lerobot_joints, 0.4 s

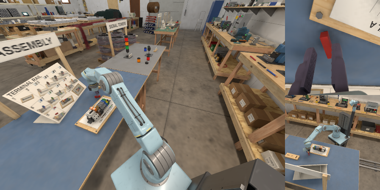R joints 0 55 12 56 -34 82 -80, 727 53 913, 0 0 -100, -92 40 0, 24. Torso joints 471. Base. Camera 5 132 1465, 58 -46 -67, -62 -78 0
{"j1.pos": 0.5, "j2.pos": 55.1, "j3.pos": 11.8, "j4.pos": 56.4, "j5.pos": -33.7, "j6.pos": 82.3, "j7.pos": -80.0, "grip.pos": 33, "t1.pos": 471.3, "forward.pos": 0.0, "left.pos": 0.0, "turn_left.pos": 0.0}

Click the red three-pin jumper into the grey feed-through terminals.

{"j1.pos": -0.6, "j2.pos": 58.0, "j3.pos": 11.6, "j4.pos": 54.4, "j5.pos": -33.6, "j6.pos": 81.3, "j7.pos": -78.9, "grip.pos": 33, "t1.pos": 471.3, "forward.pos": 0.0, "left.pos": 0.0, "turn_left.pos": 0.0}
